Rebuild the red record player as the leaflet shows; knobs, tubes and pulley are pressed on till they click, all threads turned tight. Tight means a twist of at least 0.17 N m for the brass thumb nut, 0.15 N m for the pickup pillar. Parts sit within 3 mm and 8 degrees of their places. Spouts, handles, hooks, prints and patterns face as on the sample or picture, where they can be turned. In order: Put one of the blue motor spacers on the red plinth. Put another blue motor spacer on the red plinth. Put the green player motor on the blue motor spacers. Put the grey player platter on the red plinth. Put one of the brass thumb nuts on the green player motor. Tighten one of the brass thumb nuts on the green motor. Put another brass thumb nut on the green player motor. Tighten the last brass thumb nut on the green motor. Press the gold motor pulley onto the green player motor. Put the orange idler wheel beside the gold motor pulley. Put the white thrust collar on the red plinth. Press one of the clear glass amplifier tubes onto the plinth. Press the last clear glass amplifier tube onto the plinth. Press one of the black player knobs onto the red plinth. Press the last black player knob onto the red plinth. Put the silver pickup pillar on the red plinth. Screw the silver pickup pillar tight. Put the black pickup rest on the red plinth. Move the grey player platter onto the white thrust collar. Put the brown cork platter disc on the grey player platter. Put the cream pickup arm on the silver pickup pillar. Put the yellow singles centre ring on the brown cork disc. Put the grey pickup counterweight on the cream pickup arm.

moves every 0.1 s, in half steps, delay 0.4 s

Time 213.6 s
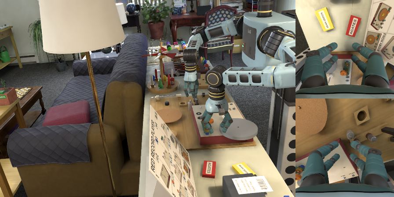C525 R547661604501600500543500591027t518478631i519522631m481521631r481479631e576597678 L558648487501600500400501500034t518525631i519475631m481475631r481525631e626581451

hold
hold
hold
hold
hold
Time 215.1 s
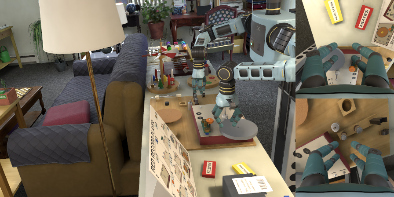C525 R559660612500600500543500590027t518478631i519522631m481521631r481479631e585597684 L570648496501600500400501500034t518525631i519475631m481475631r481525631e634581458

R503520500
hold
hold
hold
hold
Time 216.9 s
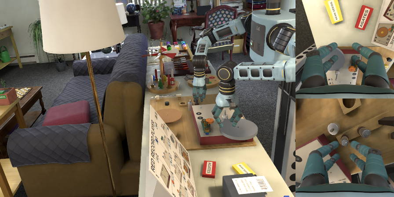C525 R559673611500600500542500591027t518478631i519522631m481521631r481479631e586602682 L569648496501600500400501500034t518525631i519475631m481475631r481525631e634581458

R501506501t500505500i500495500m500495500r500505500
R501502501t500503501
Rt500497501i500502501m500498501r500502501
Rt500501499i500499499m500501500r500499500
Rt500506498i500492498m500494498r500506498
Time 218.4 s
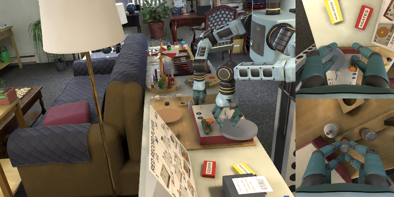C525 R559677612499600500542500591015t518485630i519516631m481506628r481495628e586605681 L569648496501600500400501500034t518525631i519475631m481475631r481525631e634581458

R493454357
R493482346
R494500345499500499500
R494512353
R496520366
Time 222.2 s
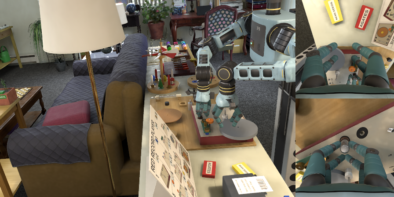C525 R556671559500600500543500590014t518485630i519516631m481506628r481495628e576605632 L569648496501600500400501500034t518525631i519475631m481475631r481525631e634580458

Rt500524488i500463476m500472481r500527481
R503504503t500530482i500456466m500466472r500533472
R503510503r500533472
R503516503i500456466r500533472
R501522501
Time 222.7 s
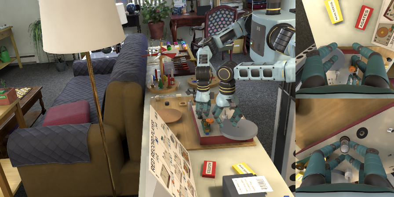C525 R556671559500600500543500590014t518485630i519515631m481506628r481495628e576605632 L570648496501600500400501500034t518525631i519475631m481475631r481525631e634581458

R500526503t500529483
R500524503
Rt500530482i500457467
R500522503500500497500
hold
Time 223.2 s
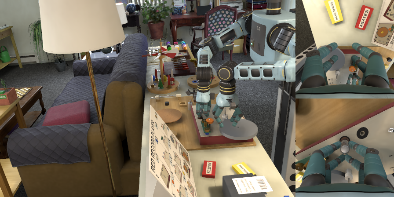C525 R556672559499600500543500590013t518486630i519515630m481505627r481495628e576605632 L570648496500600500400500500034t518525631i519475631m481475631r481525631e634580458

hold
R501512504
R501504504t500523489i500465479m500473481r500527481
R501502504t500508497i500487495m500490495r500510495
R501502504t500499500i500501500m500501500r500499500
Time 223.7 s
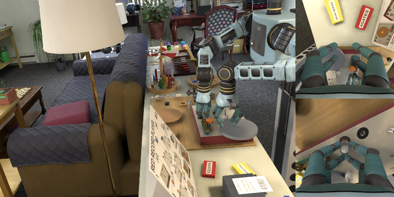C525 R556672559498600501543500590012t518487629i519515630m481505627r481495628e576605631 L570648496500600500400500500034t518525631i519475631m481475631r481525631e634580458

Rt500497500i500503500m500503500r500497500
Rt500496500i500504500m500504500r500496500
hold
Rt500498500i500501500
Rm500507501r500493501
R501496501t500499501i500500501m500509502r500491502
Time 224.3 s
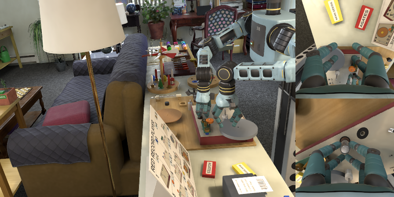C525 R556672559499600500543500590017t518484630i519518630m481507628r481493628e576605632 L569648496501600500400501500034t518525631i519475631m481475631r481525631e634581458

R501480501t500498501i500501501m500509502r500491502
R500456503m500507502r500493502
R502420507i500501500
R502396518i500501500m500503501r500497501
R505402555500504500500
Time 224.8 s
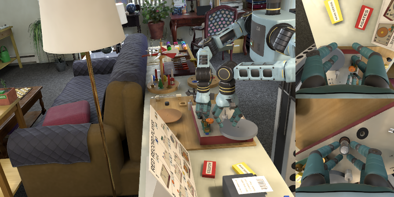C525 R556672559500600500543500590023t518481630i519520630m481514629r481486629e576605632 L569648496501600500400501500034t518525631i519475631m481475631r481525631e634581458

R506428597501508499500t500499500
R507468634500510497500
R507498651500512497500
R507522657500512497500
R509532655500512497500
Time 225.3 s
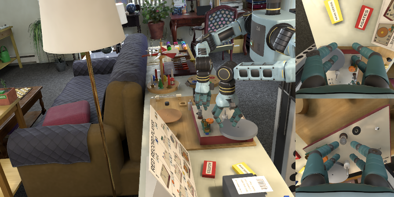C525 R556657561499600500543500590026t518479631i519521631m481521631r481479631e573600636 L569648496501600500400501500034t518525631i519475631m481475631r481525631e634581458

R510540654503512497500
R511542653503512497500
R509542650503510497500
R508540641500510497500
R508532616500508497500
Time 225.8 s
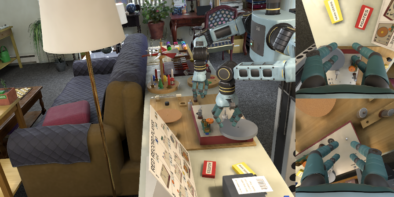C525 R557656590500600499550501587027t518478631i519521631m481521631r481479631e576599664 L569648496501600500400501500034t518525631i519475631m481475631r481525631e634581458

R507524585501506499500
R505514549
hold
hold
hold
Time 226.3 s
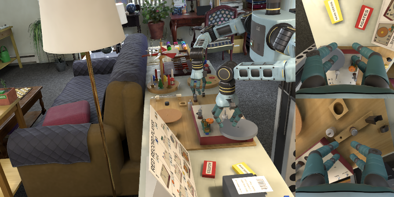C525 R558664618502600499556500583027t518478631i519521631m481521631r481479631e589599688 L569648496501600500400501500034t518525631i519475631m481475631r481525631e634581458

hold
hold
hold
hold
R501514501500502503500
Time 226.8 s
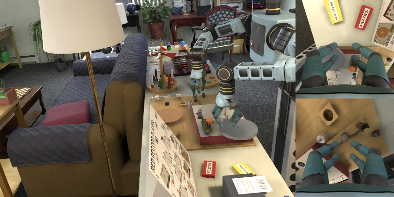C525 R559666624502600500557499582027t518478631i519521631m481521631r481479631e592598692 L569648496501600500400501500034t518525631i519475631m481475631r481525631e634581458

R501528501499502504500
R503538500
R503540500500500503500
R503538500
R501538501
R501536501
R503534503t500505500i500495500m500494500r500506500
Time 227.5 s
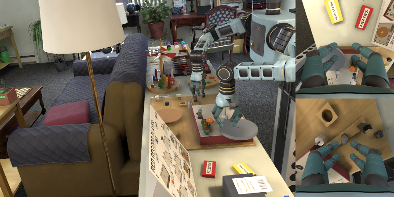C525 R558670624500600499558500581027t518478631i519521631m481521631r481479631e593600691 L569648496501600500400501500034t518525631i519475631m481475631r481525631e634581458

R503526503t500503500i500498499m500498499r500502499
R501516501t500504499i500493498m500492498r500508498
Rt500504500i500496500m500495500r500505500
Ri500497501m500497501r500503501
R503502500t500498501i500503501m500498501r500503501
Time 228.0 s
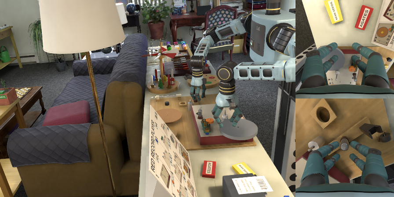C525 R558678624500600500558500582023t518481631i519520631m481519631r481481631e593603690 L569648496501600500400501500034t518525631i519475631m481475631r481525631e634581458

Rt501500500i500501500r500502500
Rt500504499i500493498m500494498r500506498
Rt500509497i500486495m500488495r500511495
R501498501t500511496i500483494m500486494r500514494
hold
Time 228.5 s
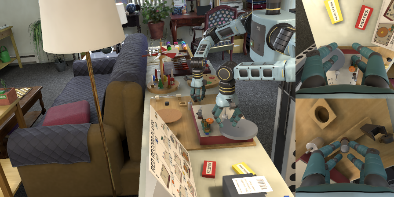C525 R558679624500600500558500582018t518483631i519517631m481514631r481486631e593603690 L570648496501600500400501500034t518525631i519475631m481475631r481525631e634581458

Rt500511496i500484494m500492496
R501496501
R501484501
R501466499500498500500
R501446476500480500500
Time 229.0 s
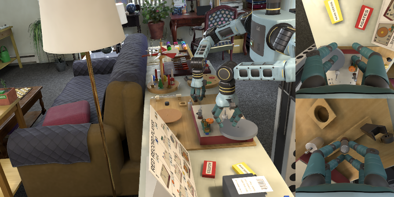C525 R559679624500600500558500582015t519484630i519516631m481506628r481494628e593603690 L569648496501600500400501500034t518525631i519475631m481475631r481525631e634581458

R498432448500460500500
R494434414500432500500
R492442390500414500500
R492454376500402500500
R493464371500400500500
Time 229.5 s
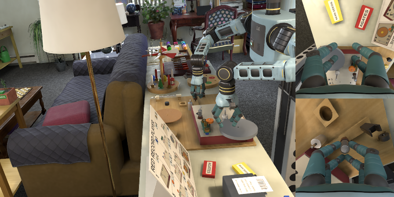C525 R558674623500600500554500584015t518485630i519516631m481506628r481494628e593602690 L570648496501600500400501500034t518525631i519475631m481475631r481525631e634581458

R496472374500402500500
R496480380497406500500
R495490390497412500500
R495502401497420500500
R496516424499436501500
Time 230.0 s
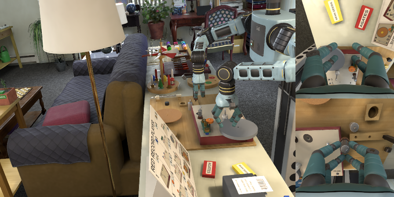C525 R556663600500600500495500600015t518485630i519516631m481506628r481494628e580600675 L569648496501600500400501500034t518525631i519475631m481475631r481525631e634581458

R497528445499454501500
R501526470
R501516487
hold
hold
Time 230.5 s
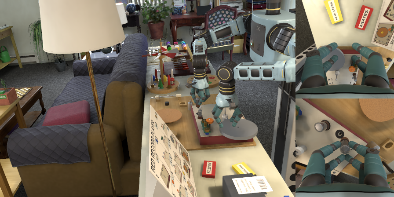C525 R555662580501600500445500584015t518485630i519516631m481506628r481494628e573599654 L569648496501600500400501500034t518525631i519475631m481475631r481525631e634581458

hold
hold
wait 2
R503502503
R503504503499498501500
R504508501
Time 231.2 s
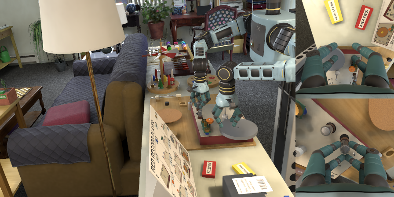C525 R555666576500600500436500577015t518485630i519516631m481506628r481494628e573600650 L569648496501600500400501500034t518525631i519475631m481475631r481525631e634581458

R503510500
R503512500
R501512501
R503512503
R503510503
R503510503
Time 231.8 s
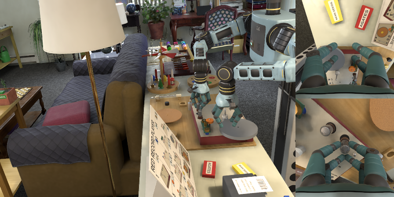C525 R555667576500600499436500577015t518485630i519516631m481506628r481494628e573600650 L569648496501600500400501500034t518525631i519475631m481475631r481525631e634581458

R501512501
R501512501
R501512501
R503508503
R503508503
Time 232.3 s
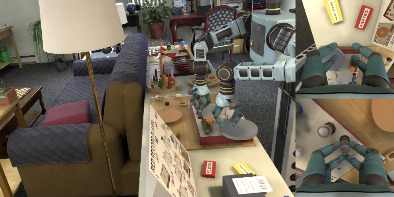C525 R555670576500600500436500577015t518485630i519516631m481506628r481494628e574601650 L569648496501600500400501500034t518525631i519475631m481475631r481525631e634581458

R501498501
hold
hold
hold
Rt500509497i499483493
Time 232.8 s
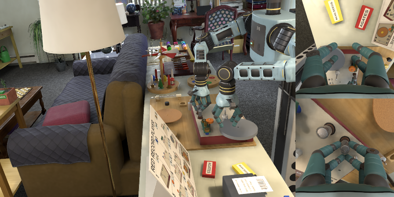C525 R555671576499600499436500577015t518485630i519516631m481506628r481494628e574602649 L570648496500600500400500500034t518525631i519475631m481475631r481525631e634580458

hold
R503500503t500515494i499475488m500484491r500516491
R503502503t500525487i499462475m500471479r500529479
R503504503t500530482i499457467m500466472r500534472
R503508503t500530482m500466472r500534472
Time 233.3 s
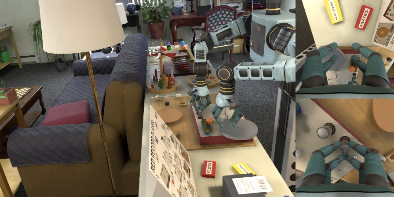C525 R555671576500600499436500577015t518485630i519516631m481506628r481494628e574602649 L569648496501600500400501500034t518525631i519475631m481475631r481525631e634581458

R501512501i499457467
R500516503t500529483
R501520504
R501524504
R501524501
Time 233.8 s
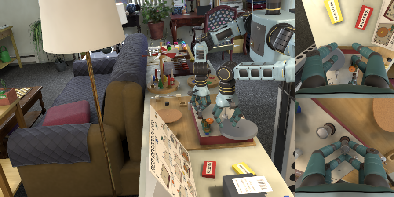C525 R555671576500600499436500577013t518486630i519515630m481505628r481496628e574602649 L570648496501600500400501500034t518525631i519475631m481475631r481525631e634581458

R501524501
hold
hold
R501512504
R501504504t500523488i500465479m500473480r500527480
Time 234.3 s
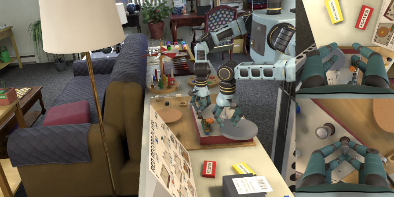C525 R555672576498600499436500577013t518486629i519515630m481505628r481496628e574602649 L570648496500600500400500500034t518525631i519475631m481475631r481525631e634580458

R501502504t500508497i500487495m500490495r500510495
Rt500499500i500501500m500501500r500499500
Rt500497500i500503500m500503500r500497500
Rt500496500i500505500m500504500r500496500
hold
Ri500502500
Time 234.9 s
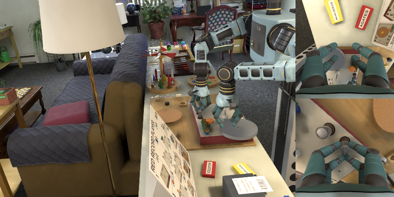C525 R555672576499600499436500577014t518486629i519515630m481505628r481495628e574602650 L570648496501600500400501500034t518525631i519475631m481475631r481525631e634581458

Ri500499500m500503500r500497500
R503494500t500500501i500500501m500508502r500491502
R501478501t500499501m500509502r500490502
R501456501t500498501i500501501m500508502r500491502
R497422506500502500500i500501500m500506501
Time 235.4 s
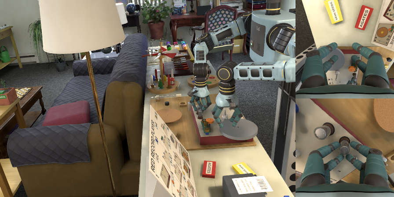C525 R555672576500600499436500577023t518481629i519520630m481510628r481491628e574603649 L569648496501600500400501500034t518525631i519475631m481475631r481525631e634581458

R492398514500510500500i500501500r500497501
R468410547501532499500
R444442582501556499500
R424484608501574499500r500499500
R413516619501582499500
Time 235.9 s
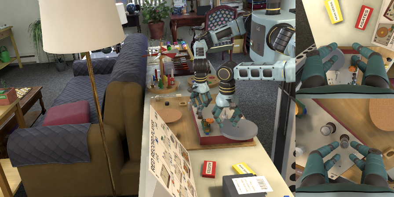C525 R555664576500600499436500577026t518479631i519521631m481520630r481480630e573600650 L569648496501600500400501500034t518525631i519475631m481475631r481525631e634581458

R413538622501584499500
R416550619501582499500t500496500i500504500m500504500r500496500
R420554615501580499500
R422554610500576500500
R426552606500572500500
